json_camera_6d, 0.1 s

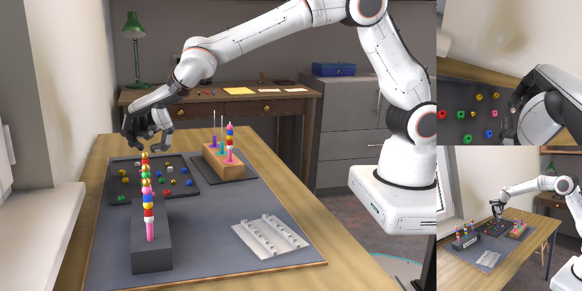R -190 16 1003, -5 93 35, -95 -15 27, 6, tips 24 46 155, 25 87 156, 8 62 105, -14 57 93, -30 55 84. Base. Camera 427, 0 -94 -33
{"arm": {"position": [-0.190, 0.016, 1.003], "rotation": [-0.300, 0.323, -0.898, -0.953, -0.147, 0.265], "gripper": 0.006, "thumb": [0.024, 0.046, 0.155], "index": [0.025, 0.087, 0.156], "middle": [0.008, 0.062, 0.105], "ring": [-0.014, 0.057, 0.093], "little": [-0.030, 0.055, 0.084]}, "base": [0.000, 0.000, 0.000]}

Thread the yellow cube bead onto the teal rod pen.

{"arm": {"position": [-0.234, 0.038, 1.012], "rotation": [-0.422, 0.308, -0.853, -0.904, -0.213, 0.371], "gripper": 0.007, "thumb": [0.024, 0.046, 0.155], "index": [0.026, 0.087, 0.156], "middle": [0.008, 0.062, 0.105], "ring": [-0.014, 0.057, 0.093], "little": [-0.030, 0.056, 0.084]}, "base": [0.000, 0.000, 0.000]}
